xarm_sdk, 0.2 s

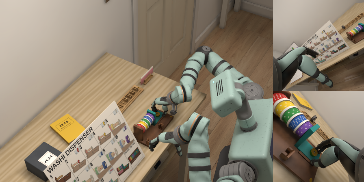R 549 -118 35, 6 -1 -100, 97 -25 6, 30, tips 13 19 105, 21 63 106, 5 61 106. L 405 300 316, 0 0 -100, -100 0 0, 81, tips 13 10 103, 18 -89 104, 3 -90 105. Base. Camera 183 1222 1533, 24 -67 -70, -95 -32 -1
right.set_servo_cartesian([548.7, -117.8, 34.5, 176.6, -0.3, 75.7])
right.set_gripper_position(312)
right.move_thumb(12.7, 19.5, 104.8)
right.move_index(21.0, 62.8, 105.8)
right.move_middle(5.4, 60.5, 105.8)
left.set_servo_cartesian([404.7, 299.7, 316.3, 179.9, -0.2, -90.0])
left.set_gripper_position(850)
left.move_thumb(12.7, 10.4, 103.3)
left.move_index(17.8, -89.1, 104.3)
left.move_middle(3.4, -89.6, 105.2)
base.move(0.0, 0.0, 0.0)

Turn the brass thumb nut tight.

right.set_servo_cartesian([557.1, -107.8, 35.2, 176.9, -0.1, 80.2])
right.set_gripper_position(286)
right.move_thumb(12.6, 19.5, 104.8)
right.move_index(19.9, 58.5, 105.5)
right.move_middle(5.2, 58.6, 105.2)
left.set_servo_cartesian([403.9, 299.0, 316.9, 179.8, -0.1, -89.9])
base.move(-0.3, -0.2, 0.0)
